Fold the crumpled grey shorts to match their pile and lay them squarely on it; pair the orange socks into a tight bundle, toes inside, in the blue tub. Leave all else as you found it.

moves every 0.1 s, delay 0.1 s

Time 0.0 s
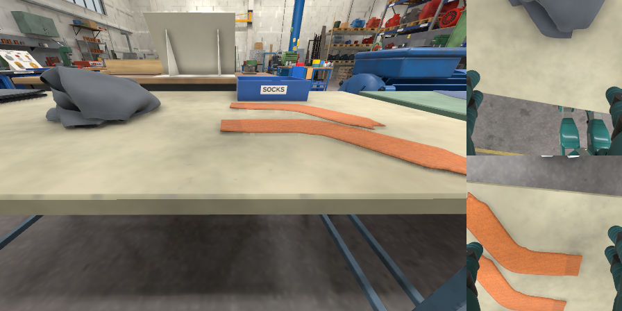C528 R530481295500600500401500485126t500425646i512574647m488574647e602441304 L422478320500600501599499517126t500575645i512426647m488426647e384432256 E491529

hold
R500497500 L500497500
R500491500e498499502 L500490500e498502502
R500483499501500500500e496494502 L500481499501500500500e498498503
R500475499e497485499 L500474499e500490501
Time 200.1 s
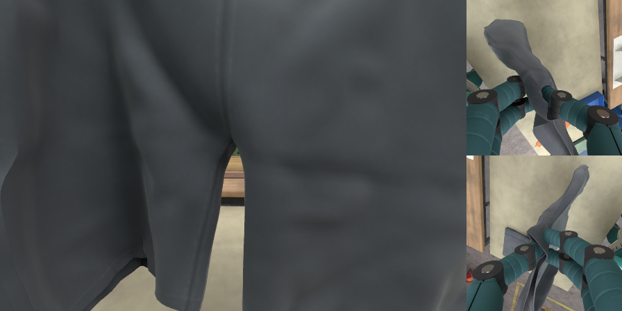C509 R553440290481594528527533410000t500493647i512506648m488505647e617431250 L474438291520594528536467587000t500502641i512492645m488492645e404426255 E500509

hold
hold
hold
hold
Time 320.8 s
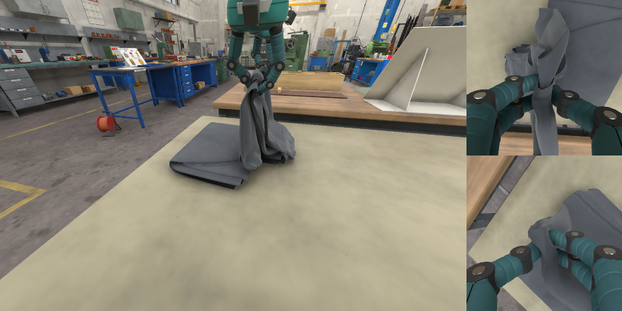C532 R527517386509595528551520416002t500492642i512510645m488513646e570458313 L515515338509597522403504524002t500510643i512491645m488490645e463453267 E478532

R488513503 L487513502
R488513503501500499500 L488513502
R488511503501499499500 L489511502
R493507502 L493507500
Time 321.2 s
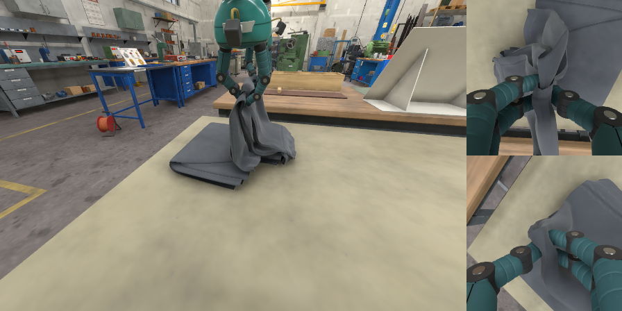C532 R521522387510595530551521417002t500492642i512510645m488513646e564461313 L510520339509597523403503524002t500510643i512491645m488490645e459455267 E478532

hold
R500500501
hold
L500500500
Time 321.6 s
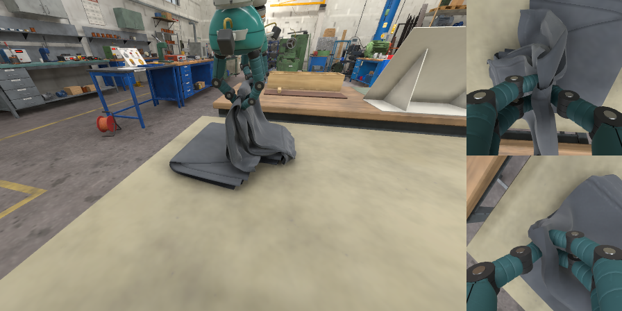C532 R520523388510595530552521417002t500492642i512510645m488513646e561463313 L508522339509597523403503524002t500510643i512491645m488490645e458456267 E478532

hold
hold
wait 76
R501499500
R503499500 L503499499 B501502500
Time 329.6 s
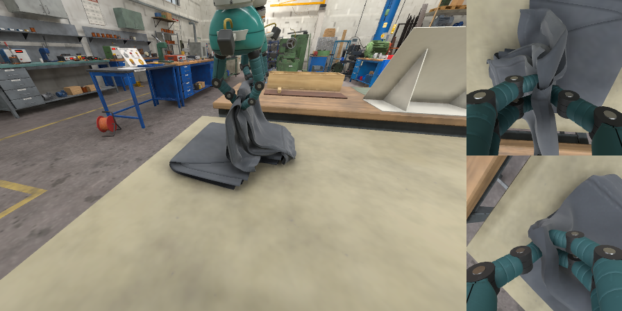C532 R519524388510595530552521417002t500492642i512510645m488513646e561463313 L508522339509597523403503524002t500510643i512491645m488490645e458456267 E478532

R506499499 L506499498 B503504500
R507500499 L507500498 B505506500
R507500500501501500500 L506500498 B505507500
R505500500 L505500498
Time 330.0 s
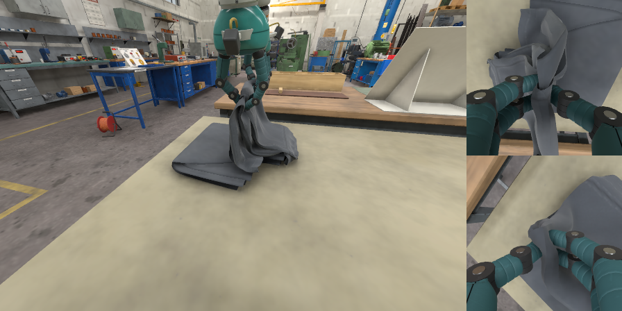C532 R522524387510595531552521417002t500492642i512510645m488513646e565462313 L510522339509597523403503524002t500510643i512491645m488490645e460456267 E478532

hold
R503499499 L503499498 B500501500
R504499500 L504500499
R503500500 L502500499 B502502500
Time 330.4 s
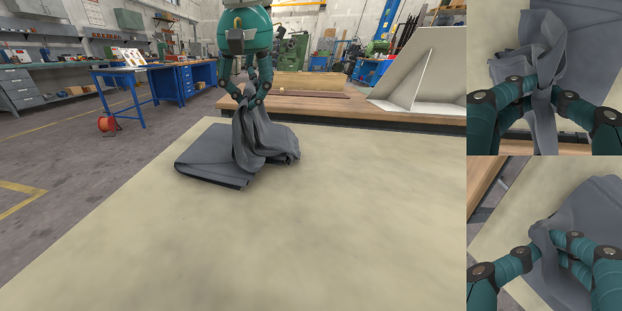C532 R523524387510595531552522417002t500492642i512510645m488513646e566462313 L511522339509597523403503524002t500510643i512491645m488490645e460456267 E478532

R503500500 L503500499 B503503500
R505500500 L505500498 B503504500
R506500499 L506500498 B503505500
R507499499 L507499497 B503505500
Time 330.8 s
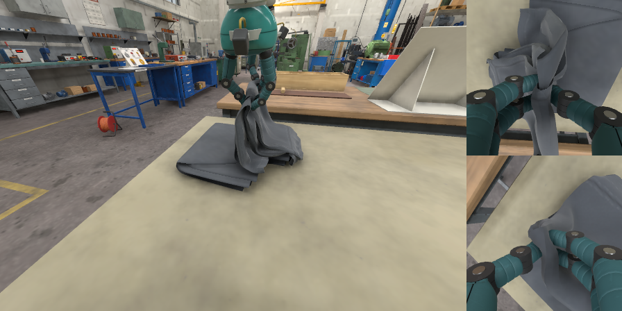C532 R525524387510595531552522417002t500492642i512510645m488513646e568462313 L513522338509597523403503524002t500510643i512491645m488490645e462456267 E478532

R507499499 L507500497 B504506500
R508500499 L508500498 B505506500
R509500499 L509500498 B505507500
R509500499 L509500497 B505507500
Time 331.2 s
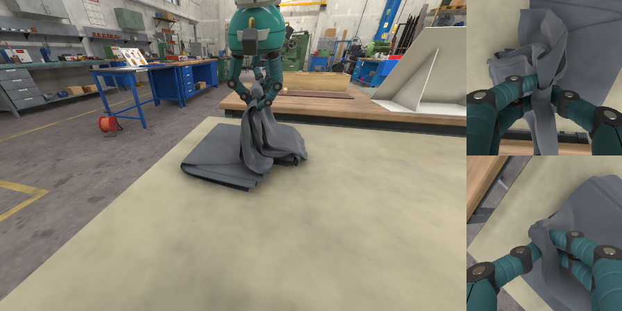C532 R528524386510595531552522417002t500492642i512510645m488513646e572461312 L516522338509597523403503524002t500510643i512491645m488490645e464457267 E478532

R510499498 L510499496 B505508500
R511499498 L510499497 B506508500
R511499498 L511500497 B506509501
R511500499 L511500497 B506509501
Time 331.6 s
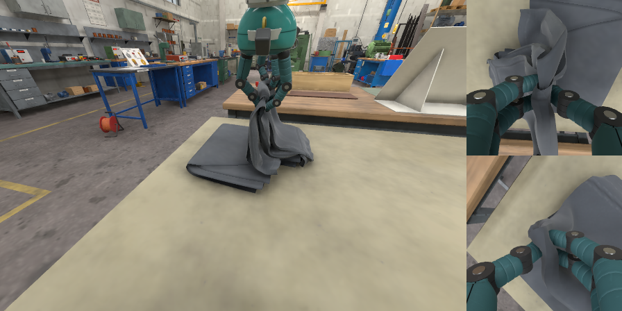C531 R532524385510595531552522417002t500492642i512510645m488513646e576461312 L520522337509597523403503524002t500510643i512491645m488490645e467457267 E478532

R511499498 L512499497 B506509500
R512499498 L512499496 B506508500
R512499498 L512500496 B506508500
R511500498 L511500497 B506509500
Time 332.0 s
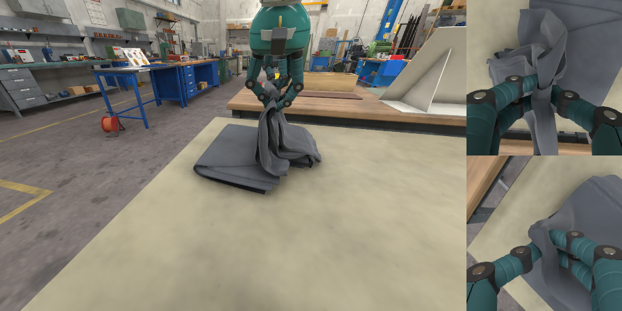C532 R536524384510595531552522417002t500492642i512510645m488513646e581461311 L525522336509597523403503524002t500510643i512491645m488490645e471457266 E478532

R511500498 L511500497 B506509500
R510499498 L511499497 B506509500
R511499499 L511499497 B506508500
R511500499 L512500497 B506508500
